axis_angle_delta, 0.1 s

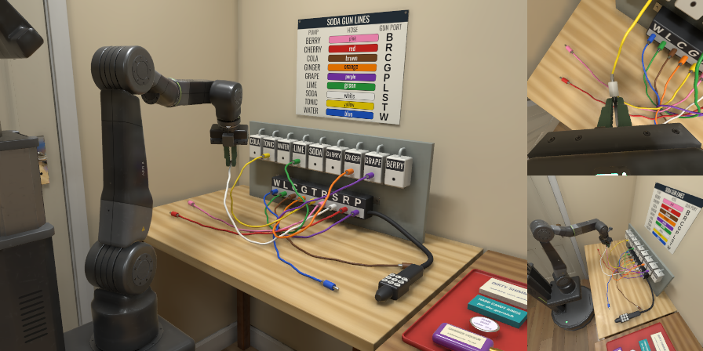R 516 140 214, 23 21 -95, 65 -76 -1, 8. Base. Camera -368 -861 501, 70 68 -24, 70 -72 1

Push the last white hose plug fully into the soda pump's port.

position: 3.3 -3.6 1.5; rotation: -0.05 -0.03 -1.00 9.0; gripper: 0.0
base: 0.0 0.0 0.0
